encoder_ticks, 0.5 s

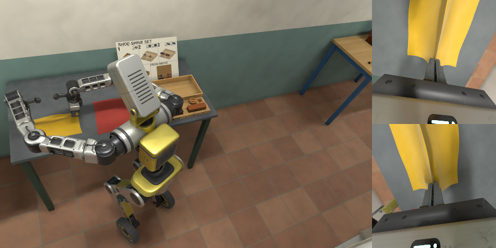R joints 93 -8 -94 60 -86 79 2, 480 126 77, 6 13 -99, 91 -41 0, 2. L joints 88 40 -86 54 95 -92 -99, 565 320 76, -5 -12 -99, -92 40 0, 2. Torso joints 310. Base. Camera -516 579 1337, 32 -55 -77, -73 -66 17
3102,1955,976,2729,1073,2949,2071,2,3052,2499,1067,2662,3128,996,921,2,310,0,0,2048

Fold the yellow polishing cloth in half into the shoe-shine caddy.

3205,1941,1044,2682,1135,3053,2047,0,3164,2472,1080,2613,3144,876,918,1,311,0,0,2048
